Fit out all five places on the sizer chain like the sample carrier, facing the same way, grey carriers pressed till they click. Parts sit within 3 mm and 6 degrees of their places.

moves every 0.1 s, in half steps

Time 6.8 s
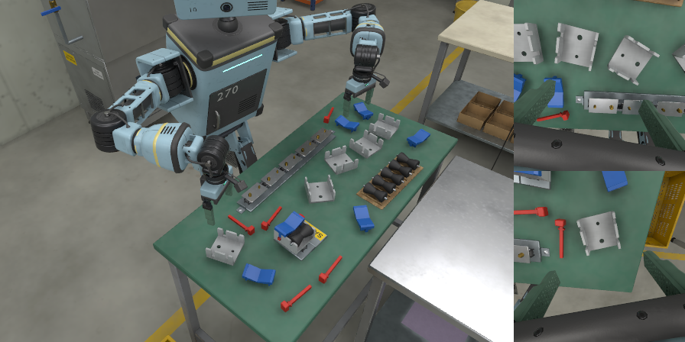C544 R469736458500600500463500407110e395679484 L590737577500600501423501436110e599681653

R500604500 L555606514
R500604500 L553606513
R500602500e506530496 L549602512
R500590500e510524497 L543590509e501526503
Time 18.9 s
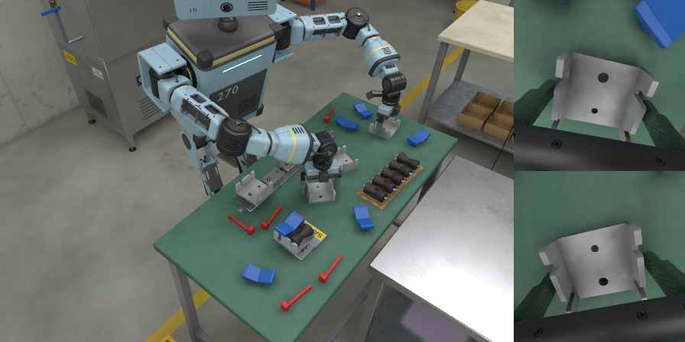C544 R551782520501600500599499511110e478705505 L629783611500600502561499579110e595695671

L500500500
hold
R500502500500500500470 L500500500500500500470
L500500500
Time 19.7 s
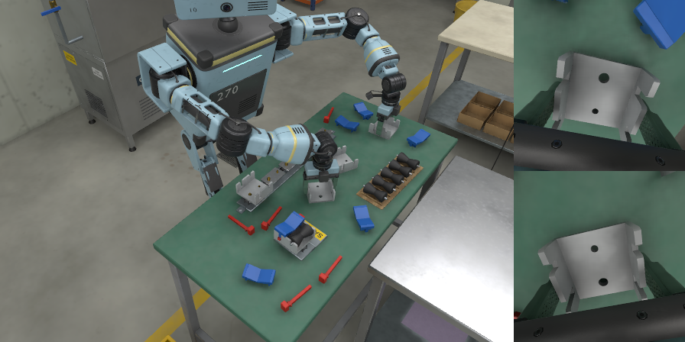C544 R551781521501600500599499510091e478705505 L628783611500600502560499580091e595695671

R488458504500508500500 L482458496500488500500
R474428507500514500500e481448472 L455426490500472500500
R463406514500520500500e471434464 L428404482500454500500
R449404518499528502500e461436462 L404406478500440500500
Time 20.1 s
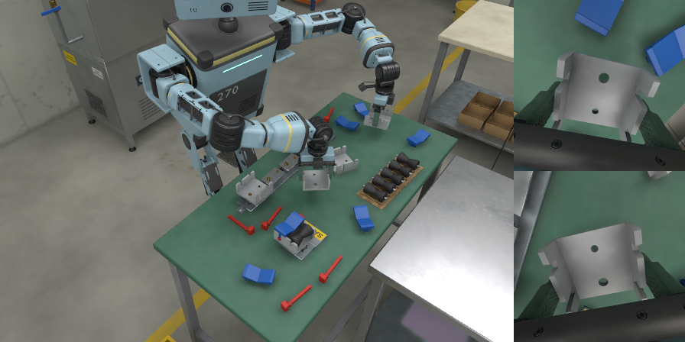C544 R547768522502600500600498501091e473695500 L619769608501600501543499590091e593692677

R437422522501534503500e455450465 L390424475500432500500
R432452522502538501500e453464466 L386454473500428500500
R430480523502540501500 L386482473501428503500
R427498525501540503500 L388498474501430504500e512494473
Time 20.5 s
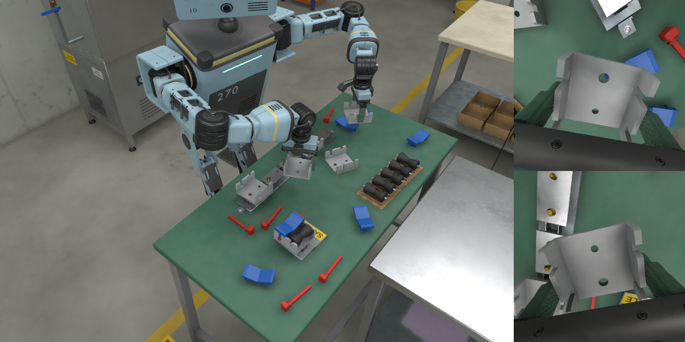C544 R531757527501600500595499470091e464687492 L593758602501600501486499599091e593691678

R429496525499540502500 L390500475499430502500
R433500525500538500500 L392502475499432502500
R437504522500536500500 L394506476499432502500
R444510520502532501500 L406510478499440502500
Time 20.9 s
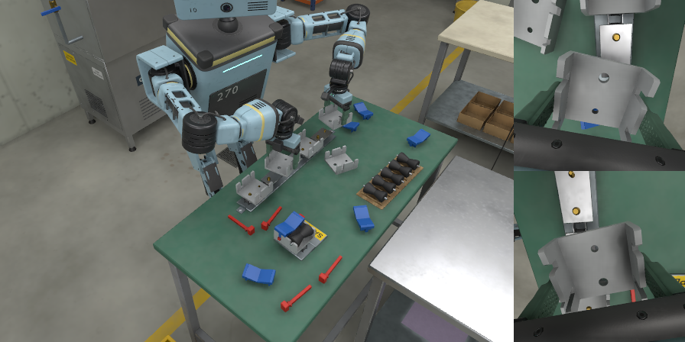C544 R516757532501600500584499445091e455686488 L571759596501600501441500581091e596690668

R453518517501528503500 L421518482500450500500
R465520513499520502500 L445518486500464500500
R478514507500512500500 L472514494499480502500
R490508505500506500500 L490508498e502496490
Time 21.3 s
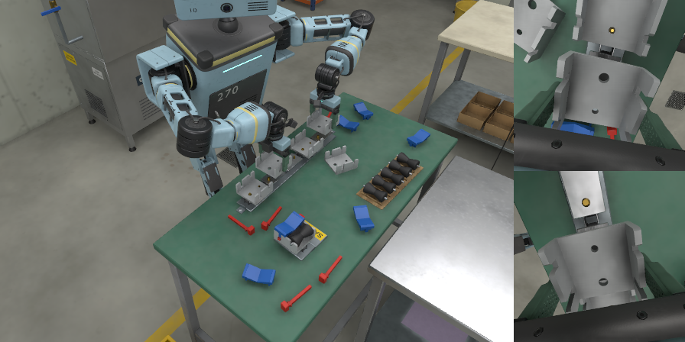C544 R510761534501600500576499435091e452688486 L561762594501600500425501566091e599691658

Re500496500
R500500500
hold
hold
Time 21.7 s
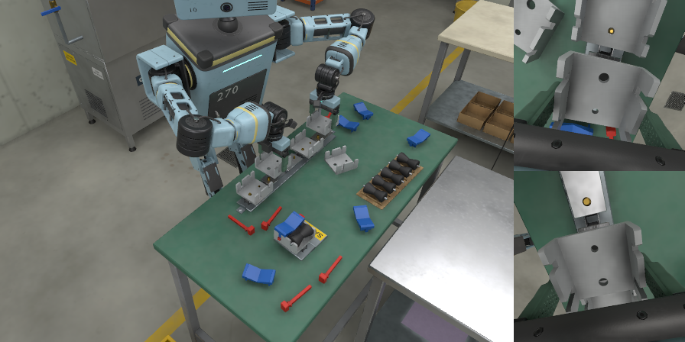C544 R510761535500600500576500435091e452687486 L561763594501600500425500566091e599690658

hold
R500512500 L502512501
R498526499501500498500 L502526501503500499500
R498538499 L500536500
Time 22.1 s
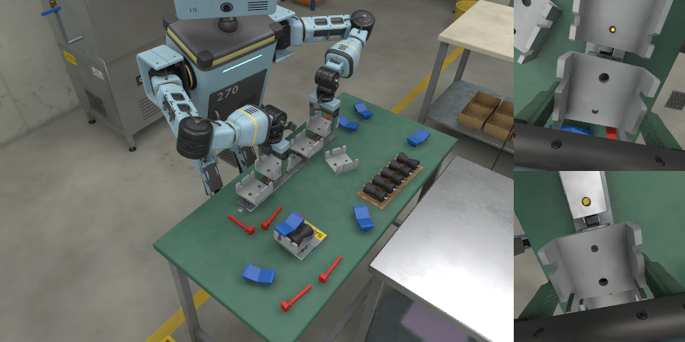C544 R510765535501600500576499435091e452689486 L561766594501600501425500566091e599692657

R500540500 L499538497
R500536500 L501532498
R500524500 L500524500
R500520500 L499520502
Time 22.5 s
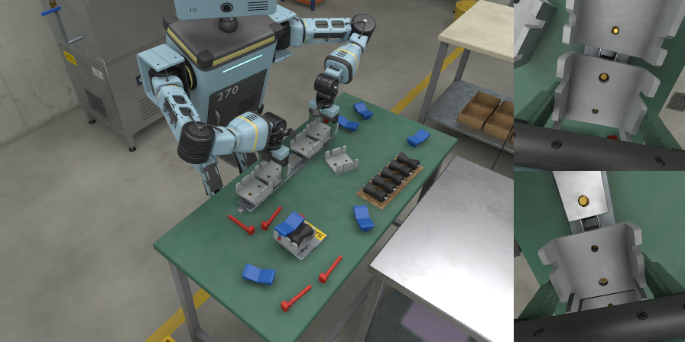C544 R510772535501600500576499435091e452694486 L561773594501600501425500566091e599695655

R500518500 L499518502
R500522500 L501522503
R500526500 L502526501
R500530500 L502530501
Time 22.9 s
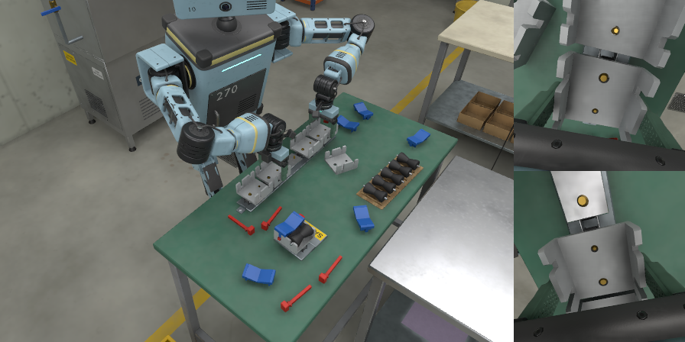C544 R510773535502600500576498435091e452695487 L561774594502600501425501566091e599695655

R500532500e508514503 L502532501
L502526501
R500526500
hold
hold
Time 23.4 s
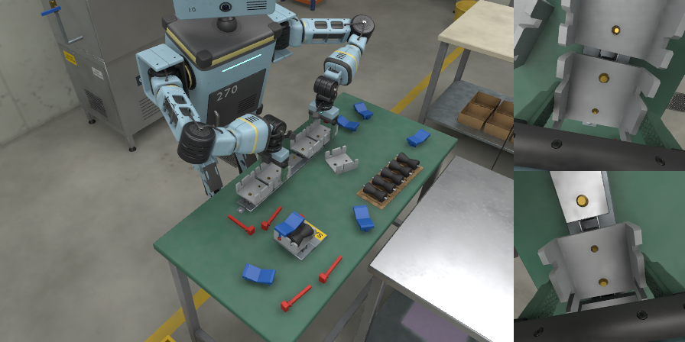C544 R510774535502600500576499435091e453695487 L561775594501600501425500566091e599696655

R500512500 L502514501
R500502500 L502502501
R500498500 L501498503
R500496500 L500496500
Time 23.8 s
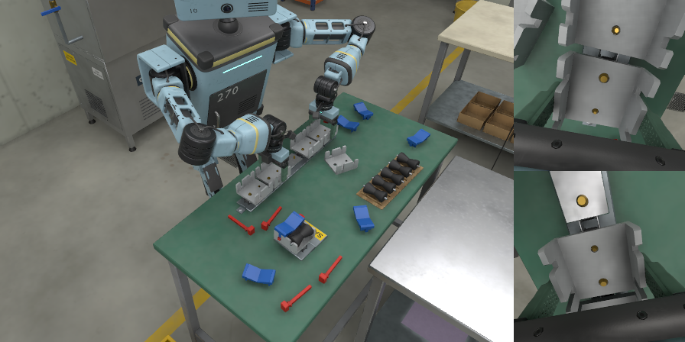C544 R510774535501600500576499435091e453695486 L561775594501600501425500566091e599696655

R500494500
hold
hold
R500496500500500500512 L501496503500498500512
hold
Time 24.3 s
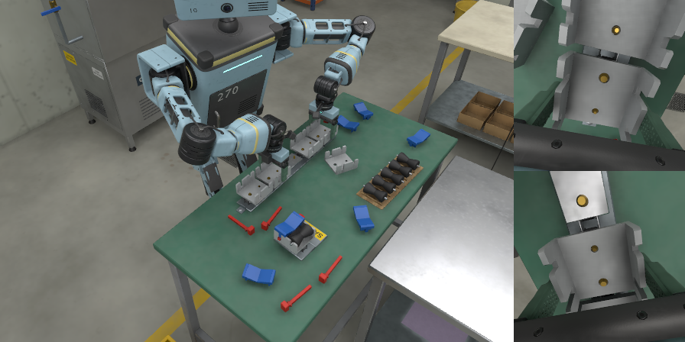C544 R510774535501600500576499435091e453695487 L561775594501600501425500566092e599696655

hold
R497502501
R497494501 L498494499
R497474501 L498476499
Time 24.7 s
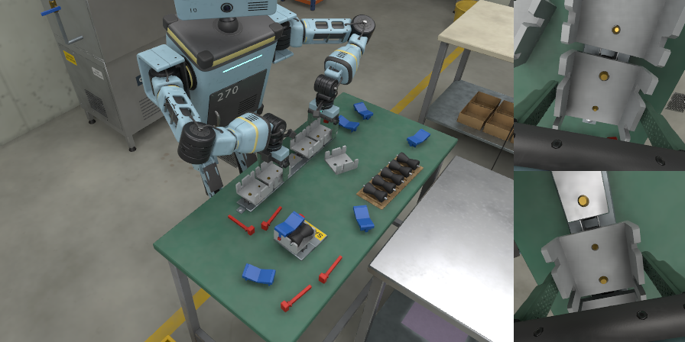C544 R510772535501600500576499435103e452694486 L561773594501600501424500565103e599696656

R499454497 L501454498
R496440494499496502500 L505438498500498500500
R492446486500486500460 L518446492500490500460
R484470473500476500460 L542470479500478500460e500480506
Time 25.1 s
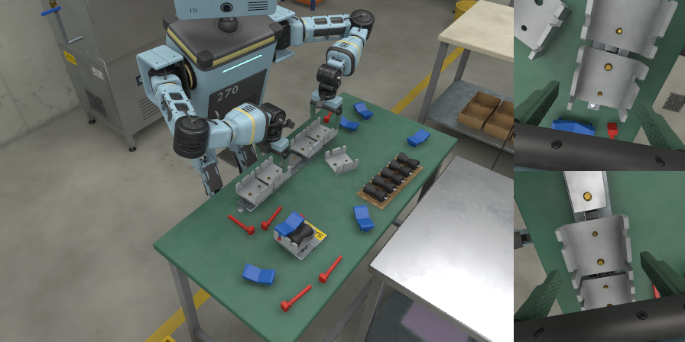C544 R509761533501600500579499438102e450688485 L562762593501600501422500563101e599691658

R476492455500462500460e456484486 L568492465500462500460e501488498
R467500439499448502460 L590500452500450500460e503494492
R460500428500438500460 L602502448500444500470e503498480
R453502419500430500473 L607500445500440500500e504498472
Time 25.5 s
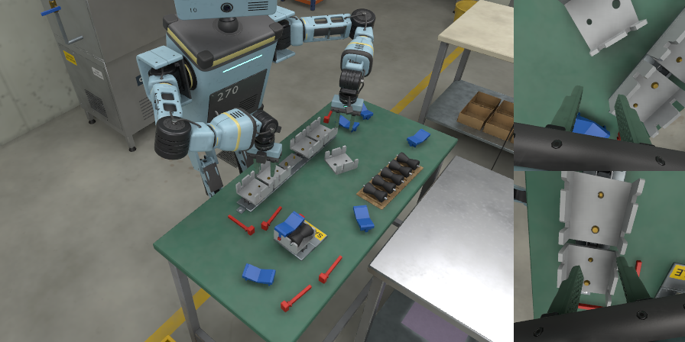C544 R501760519501600500597499476037e437685482 L583761583501600502404500528042e599689656

R451502414500426500500 L610500444500440500500e505498463
R453502413499424502500 L609500446500440500500
R453502413499424502500 L609502446500440500500
R453500413500424500500 L608502444499440497500
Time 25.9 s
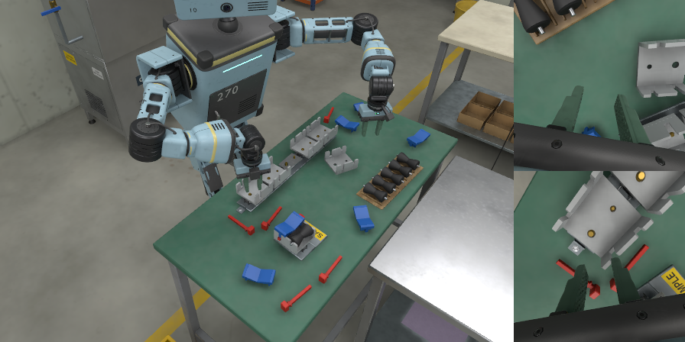C544 R491760500501600500595499530032e420685480 L607761571500600502401500484042e600690647

R456502418500428500500 L608508444499440497500
R460506428500436500500e447498504 L607516445499440497500e497508422
R467510443498450499500 L601526450501444498500
R478514460498464499500 L589530456501452498500
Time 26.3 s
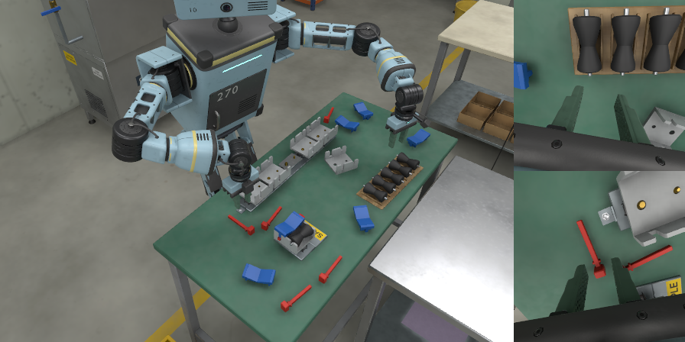C544 R483761486501600499574499567032e408685480 L629765560500600502417501444042e599692631

R486518474500474500500 L573534463499460497500
R493516485500486500500 L555528471499470497500
R494512493500494500500 L537520481499480497500
L519510490501490498500
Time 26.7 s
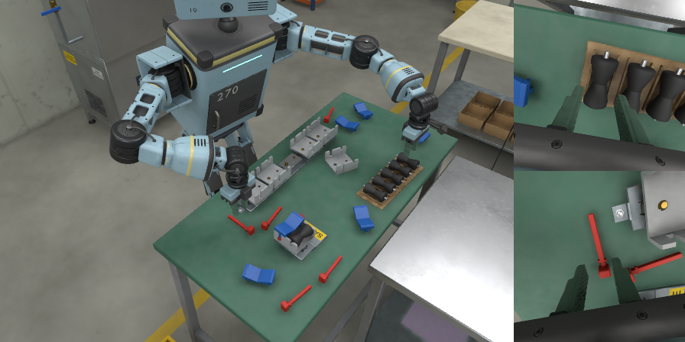C544 R481764483501600500567499574032e406687481 L639770555501600502430502429042e596697617

R500502500
hold
hold
R500500500
hold
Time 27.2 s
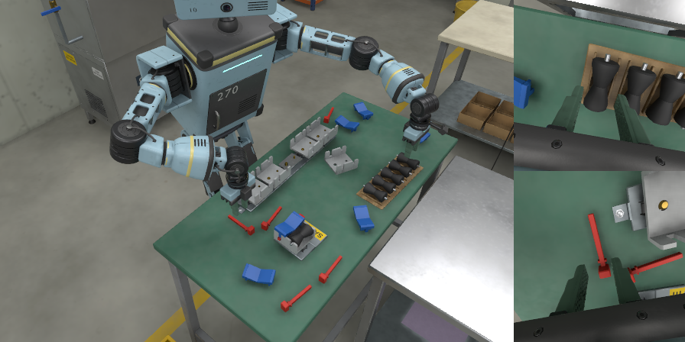C544 R481764483501600500568499574032e406687481 L639770555501600502430502428042e595698615

R500508500 L500506500
R500526500 L500516500
R500544500499500502500 L500528500497502501500
R501558498 L500534500
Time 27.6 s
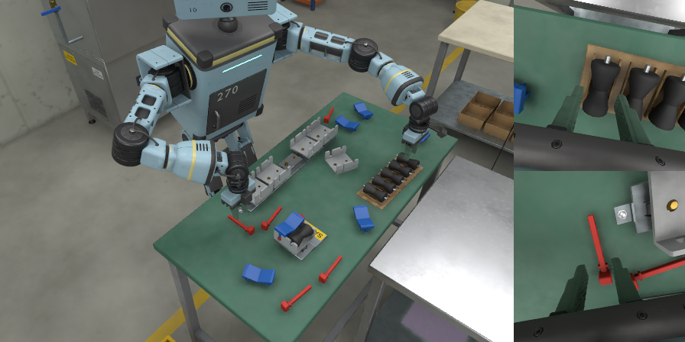C544 R481771482500600499568500574032e407689480 L639774555501600501430501429042e595700615

R501562498 L500536500
R500562500e515522499 L499536497
R500550500 L501528498
R500534500 L500520500
